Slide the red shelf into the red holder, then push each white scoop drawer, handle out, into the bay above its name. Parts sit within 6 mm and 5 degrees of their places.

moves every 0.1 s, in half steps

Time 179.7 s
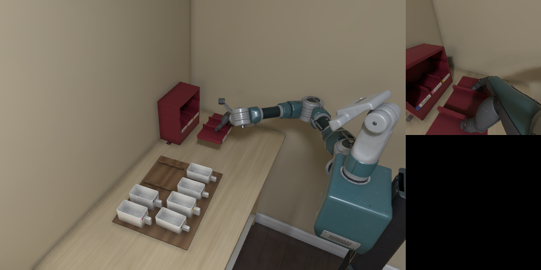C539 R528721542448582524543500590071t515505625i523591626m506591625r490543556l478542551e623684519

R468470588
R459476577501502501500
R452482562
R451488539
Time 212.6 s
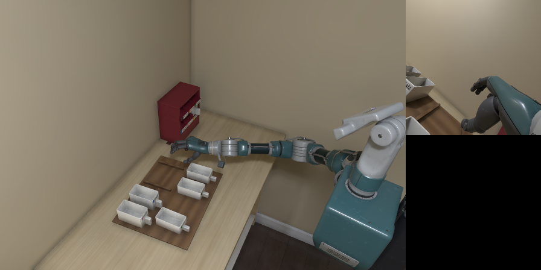C539 R480730486426567505433426504066t515506624i524587626m506587625r490540566l478539559e614718488

B467517554
B475513541
B485509527
B494504511
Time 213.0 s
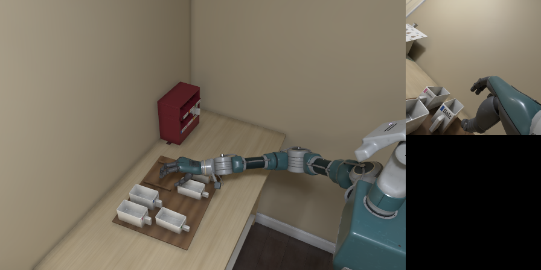C539 R473730455426567496433426496066t515506624i524587626m506587625r490540566l478539559e606718474

hold
hold
hold
hold
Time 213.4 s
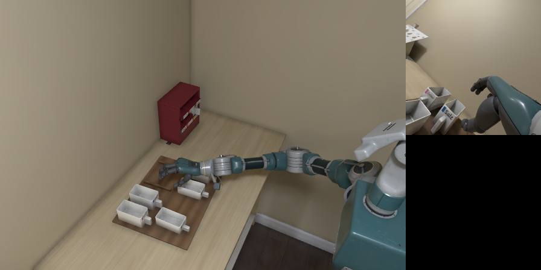C539 R473730456426567495433426496066t515506624i524587626m506587625r490540566l478539559e606718474

hold
hold
hold
hold
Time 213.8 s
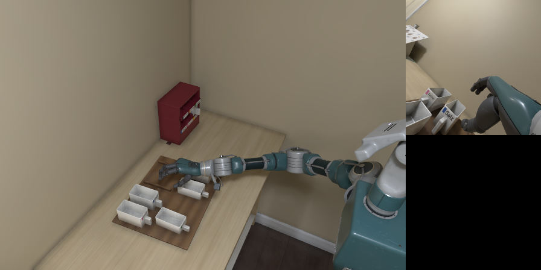C539 R473730455426567495433426496066t515506624i524587626m506587625r490540566l478539559e606718474

R497502492501506499500
R494504486501512496500
R491510478500522494500
R488512475500528492500
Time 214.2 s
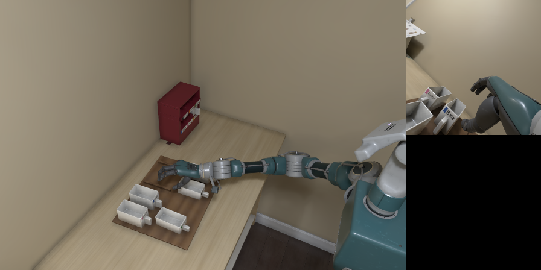C539 R472731453427569501431427501066t515506624i524587626m506587625r490540566l478539559e604723470

R487518471498534490500
R485516472498536490500
R485518472498534490500
R485516475500532492500
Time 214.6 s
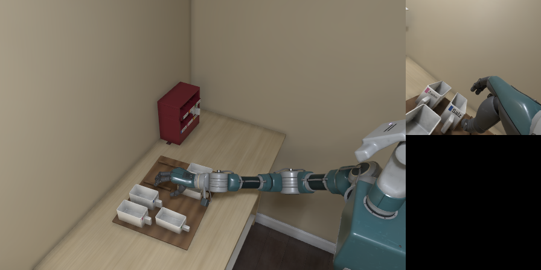C539 R469736448435574516428433518066t515506624i524587626m506587625r490540566l478539559e597734455

R490512479498526493500
R494508483499518496500
R498502493
hold
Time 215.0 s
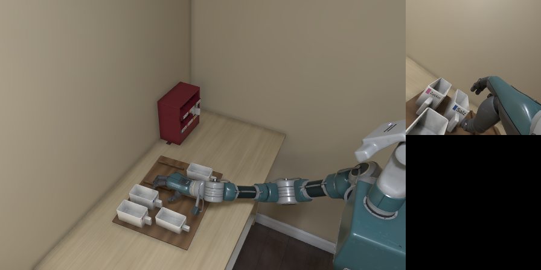C539 R468738446440577524429436528066t515506624i524587626m506587625r490540566l478539559e593737447

hold
hold
hold
R493514499t500505500i500495500m500495500
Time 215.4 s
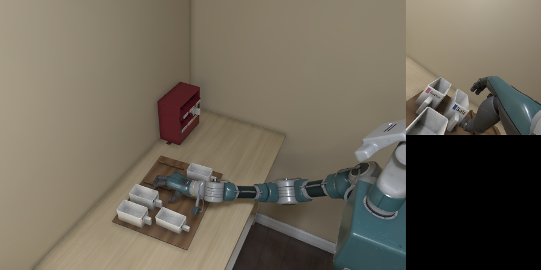C539 R468738446440576524429436528066t515506624i524587626m506587625r490540566l478539559e593737447

R484530502501500499500
R479546505t500505500i500495500m500495500
R477548503t500505500i500495500m500495500
R483548503i500495500m500495500e493502485
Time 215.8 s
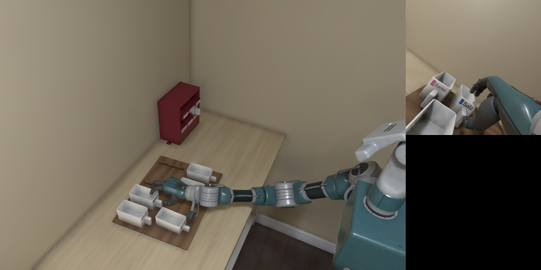C539 R463747447441577524428436528052t515513624i524579626m506580625r490540566l478539559e591738444

R492542500t500504500i500495500m500495500e496504487
R497536500t500504500i500494500m500495500e498506490
R499530499t500504500i500494500m500495500e500506489
R499516499t500504500i500494500m500495500e498502493
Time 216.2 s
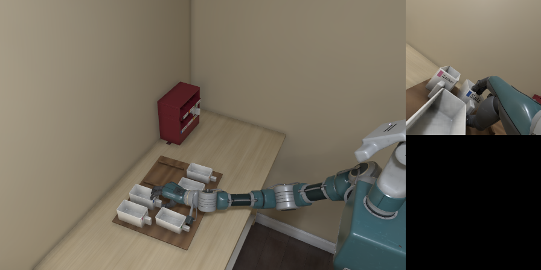C539 R462754448441577524428436528042t515517624i524573626m506574625r490540566l478539559e591739441

Rt500499500i499499500m500495500e499500496
Rm500495500
Rm500495500
Rt500505499i500496499m500499499
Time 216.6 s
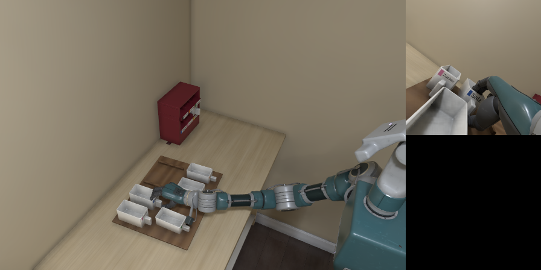C539 R462755448441577524428436528041t515516624i523574626m506569626r490540566l478539559e591739441

Rt501515498i500492498m500497498r500501498l501500498
Rt502523496i499488498m500493497r500500497
R500498497501500501500t502524495i499489498m500491497r500500497l501500497
Ri499489498m500489497r500500497
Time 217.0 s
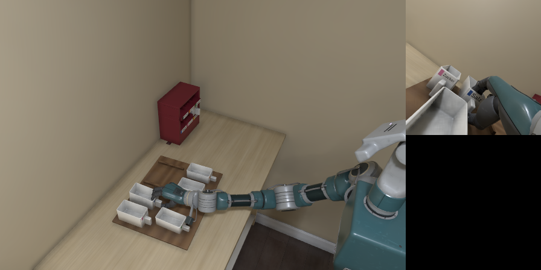C539 R462755448441577524428436528032t515521624i524569625m506568624r490540563l479540557e591739441

R500500497t502522495i499489498m500489497r500500497l500500498
Rr500500497l500500498
Rt502523494i499491498r500500497l500501498
hold
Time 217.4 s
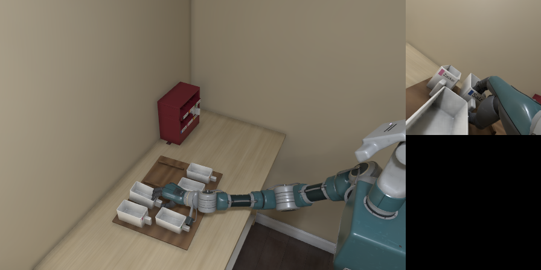C539 R462755448441577524428436528029t515523624i523566625m507567625r490540560l479540554e591739441

Rt502523494i499491498m499488496r500501497l500501498
hold
hold
Rm499489496r499501499l500501498
R501498499
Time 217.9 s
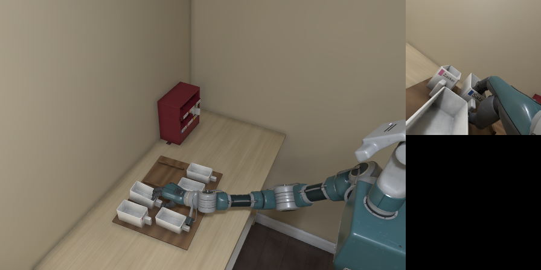C539 R462755448441577524428436528028t515522624i523566625m506566625r490541557l478542552e591739441

R500498500
Rr500501499
hold
hold
R501486499
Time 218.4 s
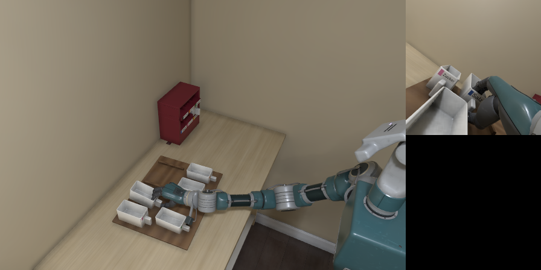C539 R462755448441577524428436528028t515522624i523566625m506566625r490542556l478542551e591739441

R501470499
R501448499
R501434496
R504428496
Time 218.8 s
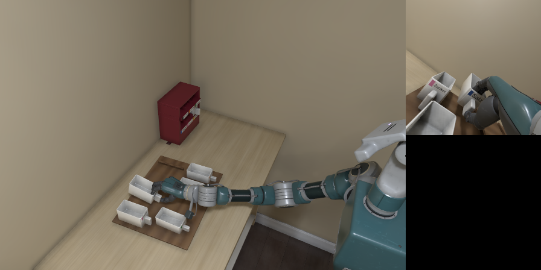C539 R462745448440577524429436528028t515522624i523565625m506565625r490542556l478542551e590737443

R503432497e486476523
R503444497
R501460496
R501480496
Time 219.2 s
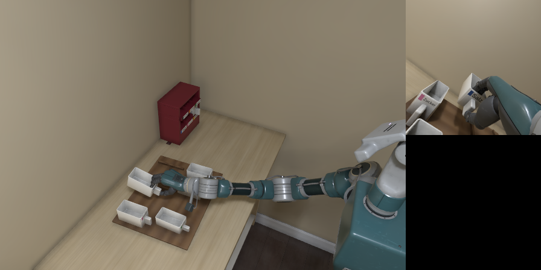C539 R462735448441577524429436528028t515522624i523565625m506565625r490542556l478542551e588733447

R501490499
hold
hold
hold
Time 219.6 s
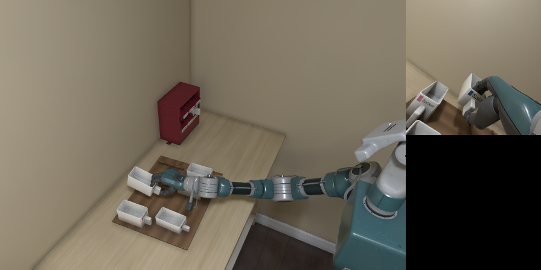C539 R462734448441577524429436528028t515522624i523565625m506565625r490542556l478542551e588733447

B500498500
B500491500
B499480499
B499469499
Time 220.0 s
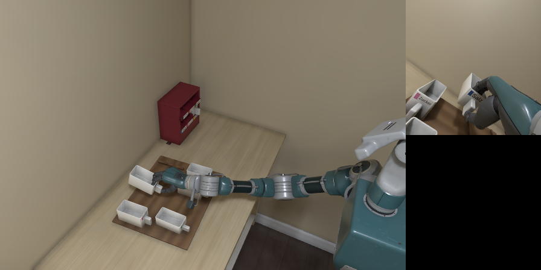C539 R464735452441577524429436528028t515522624i523565625m506565625r490542556l478542551e590733450

R504498504499500501500 B498460498
B498453498
B498448498
B498445499
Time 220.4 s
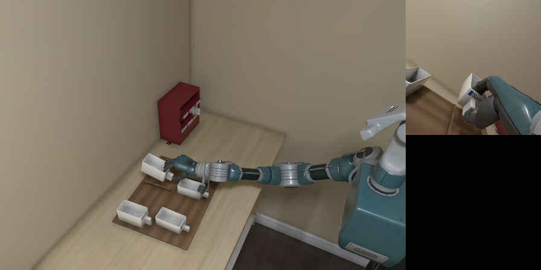C539 R474734470441577524429436529028t515522624i523565625m506565625r490542556l478542551e599733466

B498444499
B497445498
B497448498
Rt502524493i499493498r500501500 B498453498
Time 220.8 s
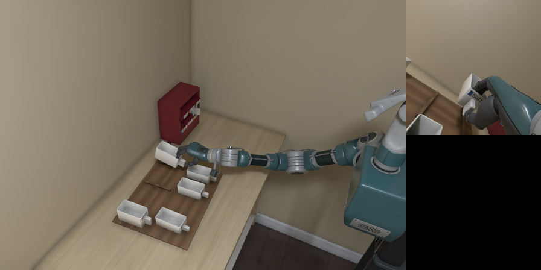C539 R486735490441577524429436529028t515522624i523565625m506565625r490542556l478542551e610733486

B498460499
B499469499
B499478499
B500489500
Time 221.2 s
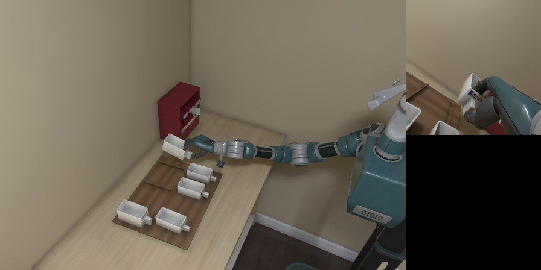C539 R492735501441577524429436529028t515523624i523566625m506565625r490543556l478542551e617733497

hold
hold
hold
hold
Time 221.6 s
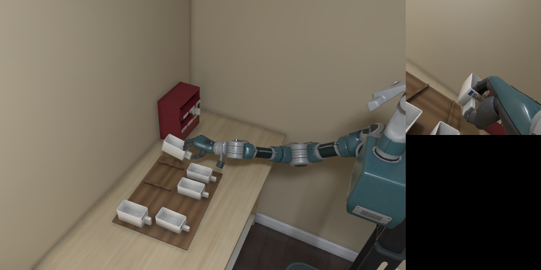C539 R492734500441577525429436529028t515523624i523566625m506566625r490543556l478542551e617733498

hold
hold
hold
hold
R513496510500500497500
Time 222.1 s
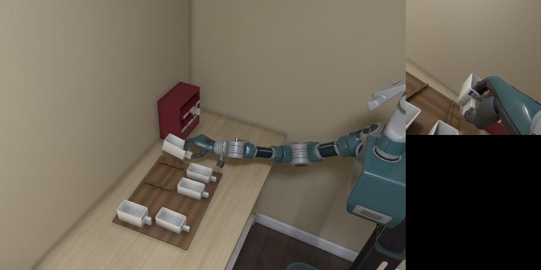C539 R492735501441577525429436529028t515523624i523566625m506566625r490543556l478542551e618733498

R527494524499502496500
R546492544497504492500
R559492557494504489500
R568490568494504486500t501523493
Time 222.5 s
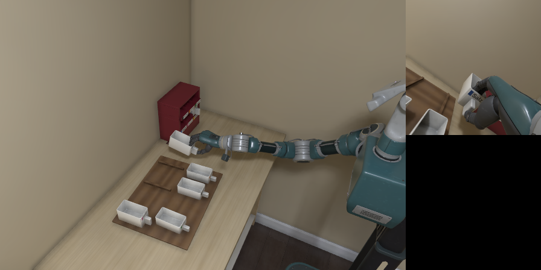C539 R500734509445580524426441532028t515523624i523566625m506566625r490543556l478542551e624732505

R571490571494504486500e551480560
R571490571495506485500e551476560
R572490572495506485500
R566490569494504486500
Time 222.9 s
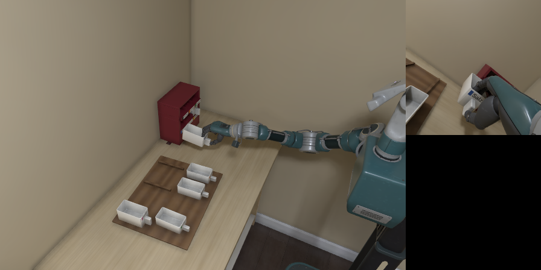C539 R515732524455587522422450537028t515523624i523566625m506566625r490543556l478542551e634728517

R556490568493504487500
R528492560494504489500
R500492552497504492500
R477494536
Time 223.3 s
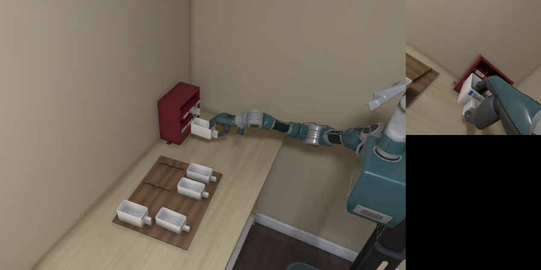C539 R522731537463591519419458542027t515523624i523566625m506566625r490543556l478542551e639723523

R471494522
R480496509
R494498503
hold
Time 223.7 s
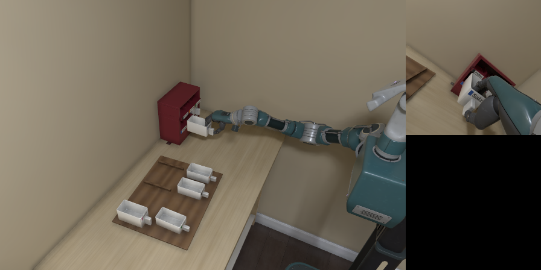C539 R518731541463591519419459542027t515523624i523566625m506566625r490543556l478542551e635722522

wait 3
R501496496
hold
R501496496
R501498496
hold
hold
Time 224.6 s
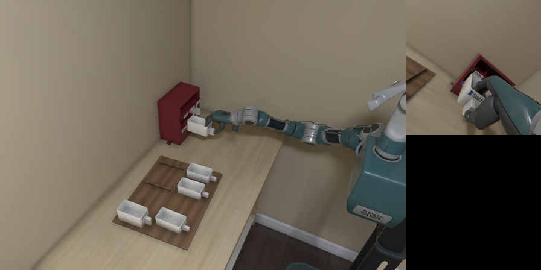C539 R518731540463591519419458542027t515523624i523566625m506566625r490543556l478542551e635722522

R490502502499500496500t500523494i500493499
R479508505496500493500
R475506506496502493500
R477502506
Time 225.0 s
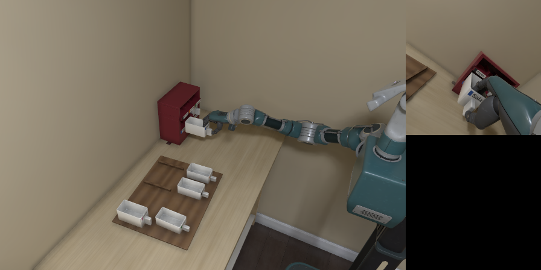C539 R515733542467593517418463543027t514523624i524566625m506566625r490543556l478542551e631720521

R482494507
R485492507
R485492507
R480494506501500504500
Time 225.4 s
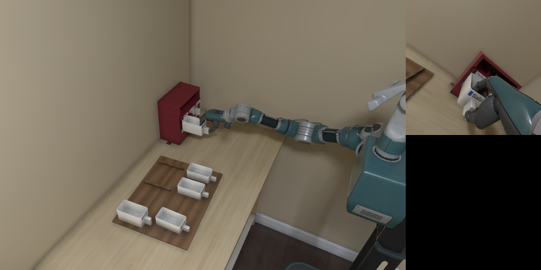C539 R511732544467593517418463543027t513523624i524566625m506566625r490543556l478542551e627718520

R475500509
R468500513503500506500t502523493
R458500518
R454504519503500506500
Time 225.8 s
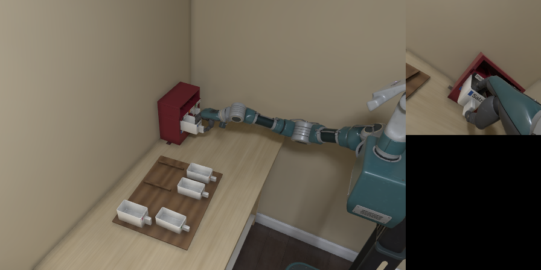C539 R504733547465592518419461543027t514523624i524566625m506566625r490543556l478542551e622716518

R457502519503500506500
R465502516504500504500
R479498507
R493498502
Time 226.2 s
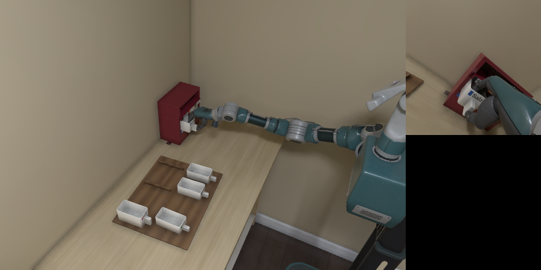C539 R497733551463591519420459542027t514524624i524566625m506566625r490543556l478542551e615713515

hold
hold
Rt503523493
Rt501512497i500496499m500494498
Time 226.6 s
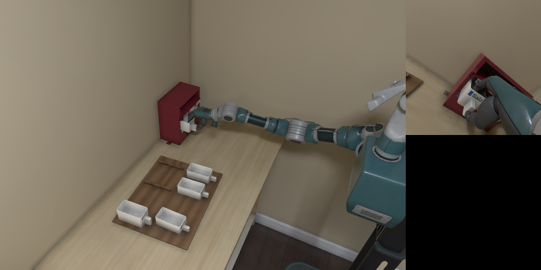C539 R497734551463591519420458542027t514524624i524566625m506566625r490543556l478542551e615713515

Rt499500500i500499500m500499500
Rt500499500i500501500m500501500
Rt500499500i500502500m500502500
Ri500503500m500502500
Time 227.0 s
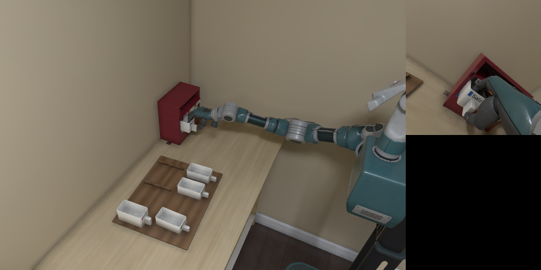C539 R497734551463591519420458542032t514520624i524567626m506567625r490543556l478542551e615713515

Rt500499500i500503500m500503500
Rt500496500i500507500m500506500r500498503l500499503
R500500497t501497500r500497504
Rt501499500r500498506l501498506
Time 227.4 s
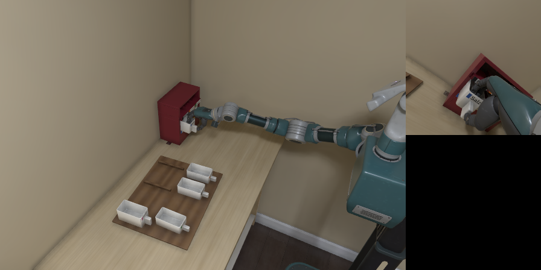C539 R497734551463591520420458542041t514518624i524574626m506573625r490541559l478541553e615713515

Rl500499503
Rl500500503
Rr500500502l500500502
Rr500500502
Rr500500502
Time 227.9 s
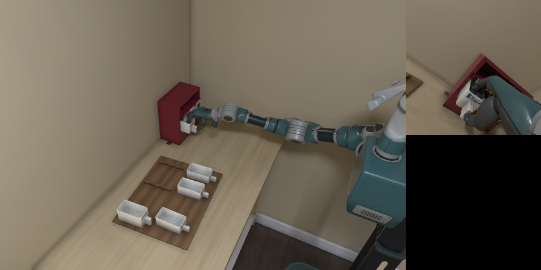C539 R496734551463591520420458542042t515518624i524575626m506574625r490540564l478540558e615713515

R504490496r500500502l501500501
R506472494
R510460490500500503500t500501500e503486514
R512458487501500504500l500499501e512492514
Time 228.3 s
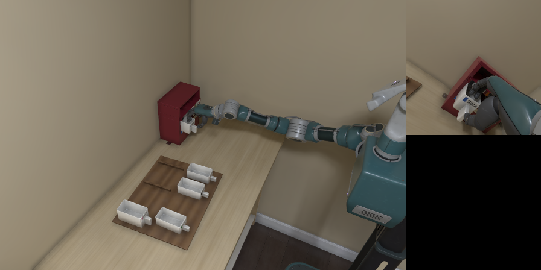C539 R497728550462590520420457542041t515518624i524575626m506574625r490540566l479540559e616712516

R520472485504498510500
R527490484509498517500
R535506481513500524500
R541512478516500529500
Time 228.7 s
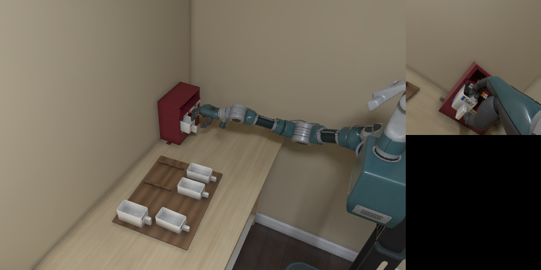C539 R502726547451583526426445538041t515519624i524575626m506574625r490540566l479539560e623718518

R539512477513498529500
R534514480512498525500
R524524487510498518500
R513544490507500513500
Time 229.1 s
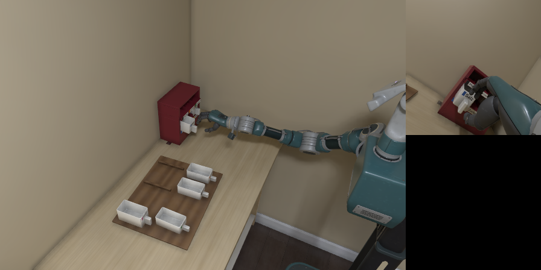C539 R508730545438572531436431532041t515519624i524575626m506574625r490540566l479539560e634730515

R500552497
R490552502
R479534510
R471518513
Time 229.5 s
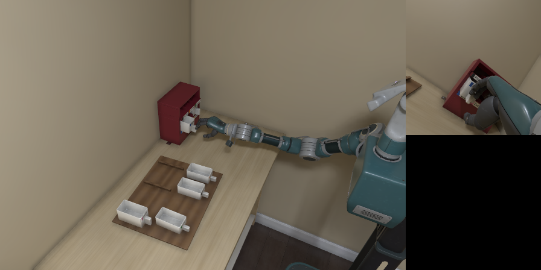C539 R505739546437571532437429532040t515519624i524575626m506573625r490540566l479539560e633734510

R462502516
R461498518m501501500
R462496516
R466496515
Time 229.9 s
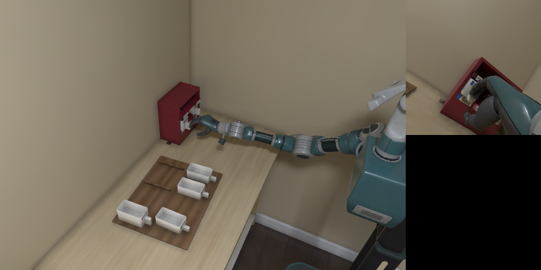C539 R497740550437571532437429532041t515519624i524575626m507574625r490540566l479539560e625730509

R475496509
R487498504
hold
Rm499501501
hold
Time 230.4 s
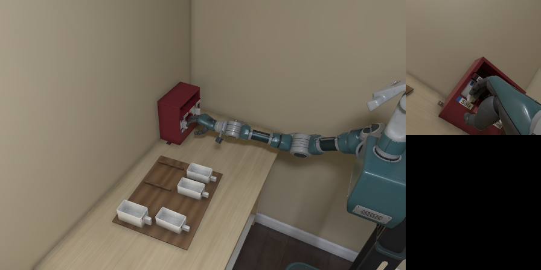C539 R495740551437571532437429532041t515519624i524575626m506574625r490540566l479539560e621728508

R504498496t500498500i499502500m499504501
R517492488501500501500t500492500i499508500m500511500
R536484480501500504500t500491500i500509500m500512500
R557474469503500506500m500507499e560528516
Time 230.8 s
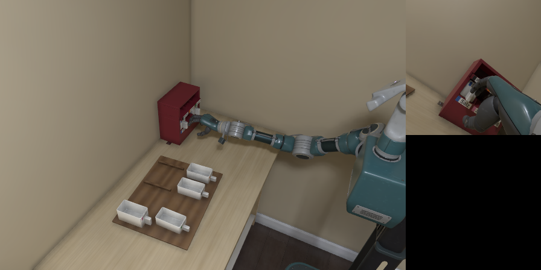C539 R499738549436570532438428532057t515511624i524583626m506585626r490540566l479539560e625730509

R571468460m500501500e570530517
R571468444501498501500e568528510
R562474427e558528500
R548484407499496496500
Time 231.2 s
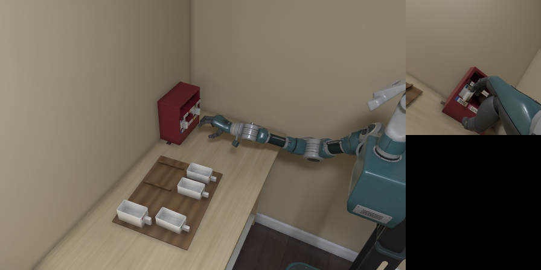C539 R513732537435568533439427531060t515510624i524584626m506585626r490540566l479539560e638736510

R533494393496496490500
R526498386494494489500
R525500385494494486500
R526502386494494486500
